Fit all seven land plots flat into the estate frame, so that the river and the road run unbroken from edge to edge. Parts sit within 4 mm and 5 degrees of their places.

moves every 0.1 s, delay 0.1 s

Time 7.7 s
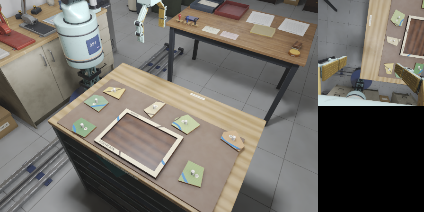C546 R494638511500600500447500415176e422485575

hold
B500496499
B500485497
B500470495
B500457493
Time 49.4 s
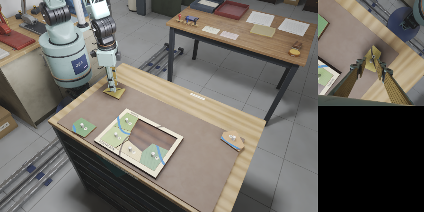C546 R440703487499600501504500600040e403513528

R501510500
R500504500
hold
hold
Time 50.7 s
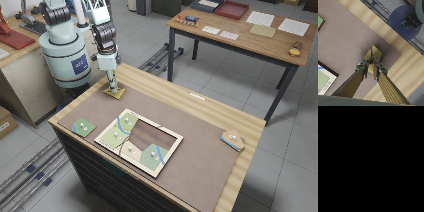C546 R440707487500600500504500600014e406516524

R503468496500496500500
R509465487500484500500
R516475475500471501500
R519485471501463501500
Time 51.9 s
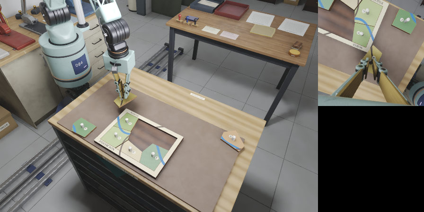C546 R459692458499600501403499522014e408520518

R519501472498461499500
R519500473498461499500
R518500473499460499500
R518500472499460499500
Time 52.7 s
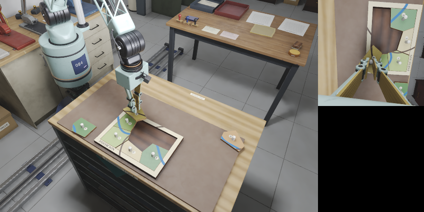C546 R475692433499600501446500416014e416534505

R519502471499463498500
R519508472499473498500
R517515475498483499500
R510520485498492499500
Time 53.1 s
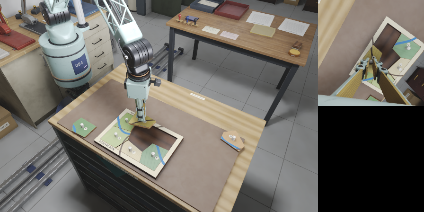C546 R484695421499600501490501400014e421544498

R503519495
R500511499
hold
R500500501500500500500
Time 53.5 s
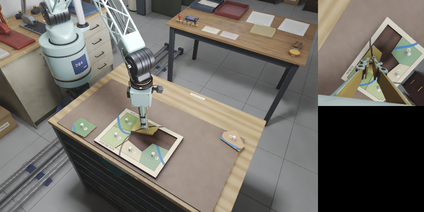C546 R485701418500600500495500400014e424550494

R500500501
hold
R500502500
R500505500
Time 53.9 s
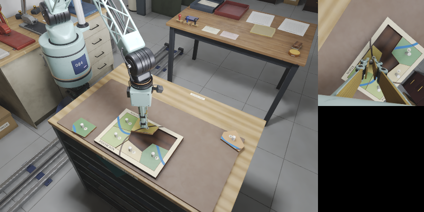C546 R485701419500600500495500400014e424550495

R500506500
R499505501
R499504502
R498503503
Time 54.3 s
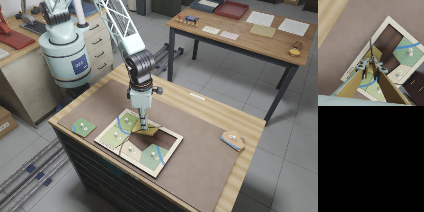C546 R485704419500600500495500400014e424551494

R497502504
R498502502
R499502500
R499502500
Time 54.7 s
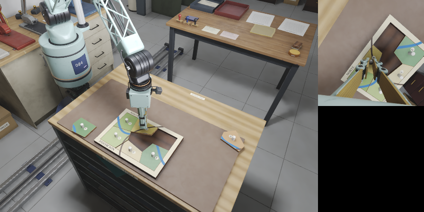C546 R484705420501600499495499400014e424550494

hold
hold
R500500500500500501526
hold
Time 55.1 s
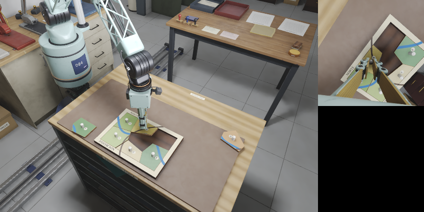C546 R484705420501600500495500400014e424550494

hold
R499500500
hold
hold
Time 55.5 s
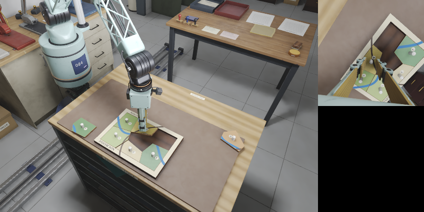C546 R484705420500600500495500400040e424551494

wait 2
R498485500
R492471501500501500500
R476471501500503500500
R460484501501506500500
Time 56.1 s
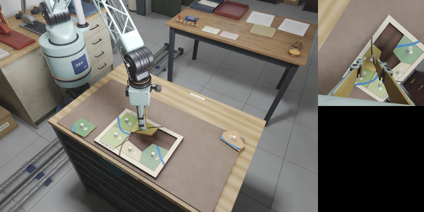C546 R483699420500600499494499400040e422547496

R451495501501507500500
R448498502501507500500
R449501502501507500500
R449501502501507501500
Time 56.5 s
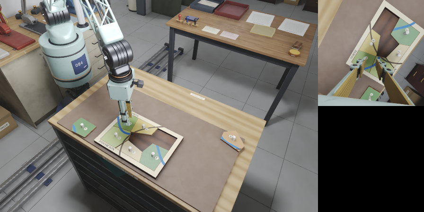C546 R463695420501600499485499401040e410537497

R449500502500507502500
R449501501500508502500
R449501501501508502500
R449501501501507502500
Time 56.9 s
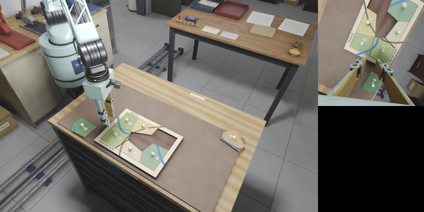C546 R441695421501600499474499404040e397530497

R449501502501507501500
R450501502501506501500
R457501501500504502500
R467500501500502502500
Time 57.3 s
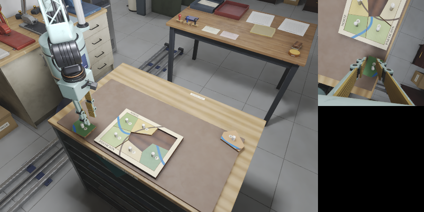C546 R418696422502600500464500407040e385526497

R482500501
hold
hold
hold
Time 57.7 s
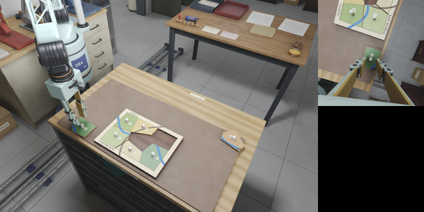C546 R409696422501600500462500408040e380524497

R500514500
R500526500
R500528499
R500520500
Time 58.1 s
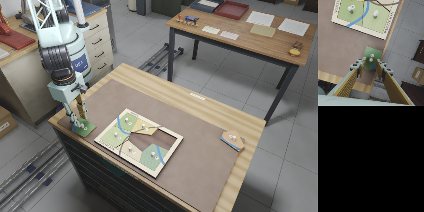C546 R409702422500600500462500408040e382527494

R500511500
hold
hold
hold
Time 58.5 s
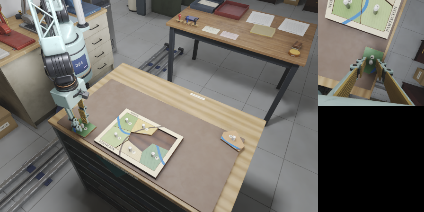C546 R409707422500600500462500408040e383530490

R500500500500501500460
hold
hold
hold
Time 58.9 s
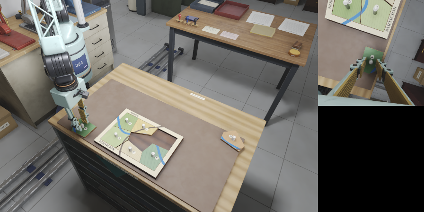C546 R409707422500600500461500408039e383530491

hold
hold
hold
hold
R502483500
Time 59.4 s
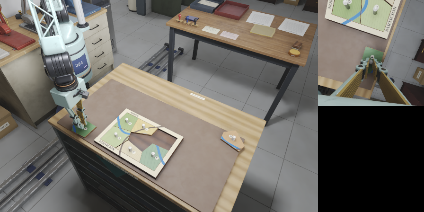C546 R409707422500600500461500408014e383530491

R506468499
R520464496
R537475492
R548486490501499501500
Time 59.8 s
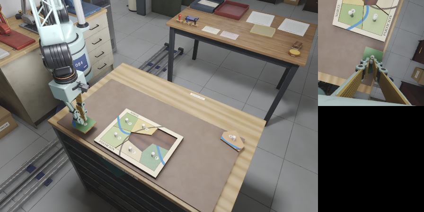C546 R413696421501600499461499408014e383525496

R552495490
R554501490
R554501490
R554501489
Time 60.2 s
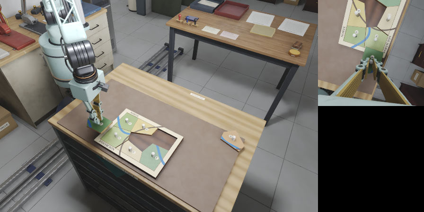C546 R435692417498600501462500408014e395531495

R554502489
R554501489
R554501489
R553501490
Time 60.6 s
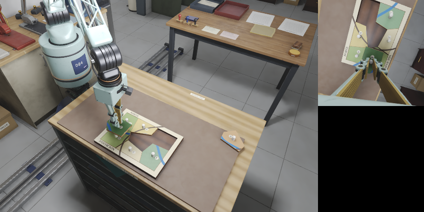C546 R458692412498600501462500408014e408540493

R554501490
R554501489499499498500
R553501489
R552502489
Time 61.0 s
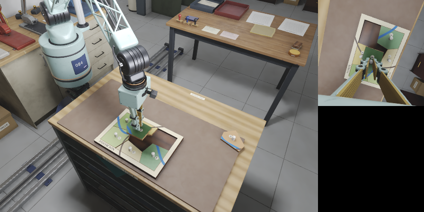C546 R482692408498600501462500407014e421552490

R550503490
R543509491
R533515493
R519520496
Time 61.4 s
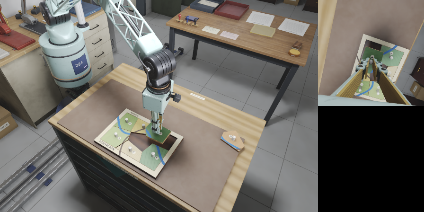C546 R503694404498600501463500407014e433567487

R507520499
R501512500
R499504500
hold
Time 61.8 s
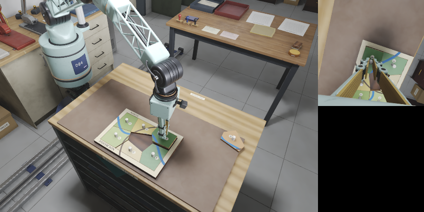C546 R508701403500600500463500407014e437573486

hold
hold
R500502500
R500505500
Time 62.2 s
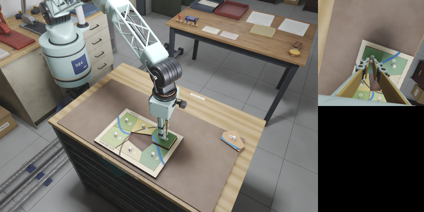C546 R508701403500600500463500407014e436573486

R500506500
R500506500
R501504500
R503504500
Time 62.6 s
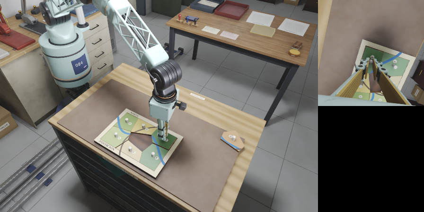C546 R508704403500600500463500407014e437574486

R503503500
hold
R501501500
hold
hold
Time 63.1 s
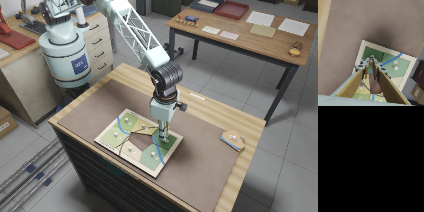C546 R508705403500600500462500407014e437575485

R500500500
hold
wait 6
R500500500500500500526
hold
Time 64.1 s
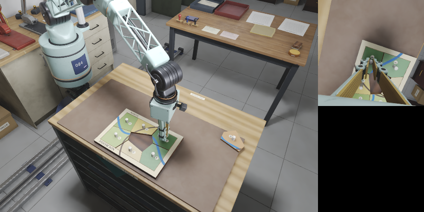C546 R508705403500600500462500407014e437575486

hold
hold
hold
hold
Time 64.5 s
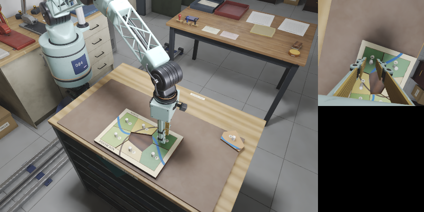C546 R508705403500600500463500407040e437575486

R502484500500500499500
R507469500499501498500
R524468500498502495500
R543483501497502492500
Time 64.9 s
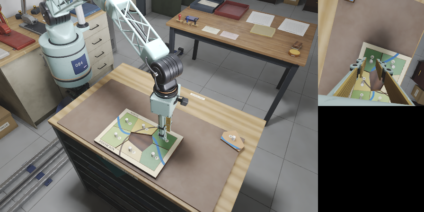C546 R511696403503600498461500408040e436571487

R553496501496502490500
R556498501495503489500
R557502500494503488500
R557504501494503488500
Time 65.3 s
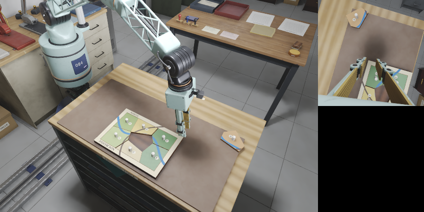C546 R534693403516599493458500409040e442574490

R557501501494503487500
R557502500494503487500
R557502500493503487500
R557501501493503487500
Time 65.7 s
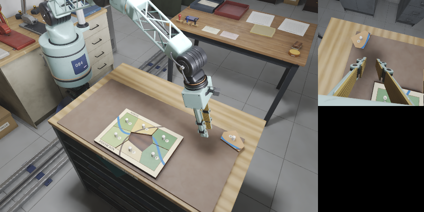C546 R558694403530594484454500411040e449579494

R557502501493503488500
R556503501494502489500
R549502501495502491500
R539502500496501493500
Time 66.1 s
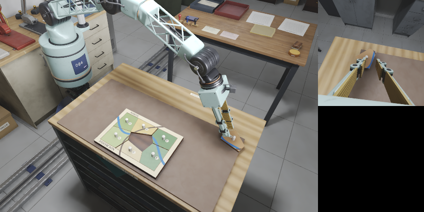C546 R582694404542588476450500413040e458589497

R523502500
hold
hold
hold
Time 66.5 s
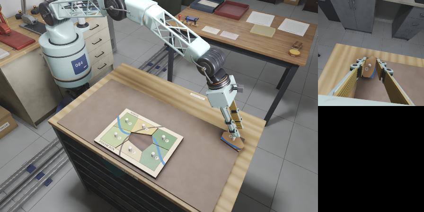C546 R589694404545585474450500414040e462596499

R501501500
hold
R500508500
R500520500
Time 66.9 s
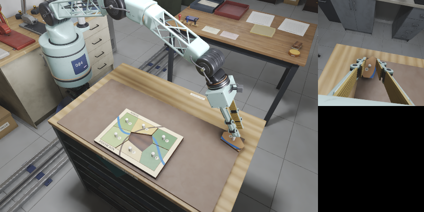C546 R590694404546585473450500413040e462595499

R501528500
R501525500
R500515500
hold
